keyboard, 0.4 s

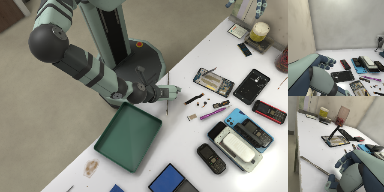R 44 792 381, 11 90 42, 99 -8 -9, 10, tips 14 23 90, 14 55 92, 5 37 62, -9 34 56. L 282 563 552, -38 66 -65, -86 -1 50, 81, tips 13 10 103, 18 -89 104, 3 -89 105, -11 -90 102. Camera 803, -6 91 41, 100 7 0

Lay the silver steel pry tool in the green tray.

R> f8 q1
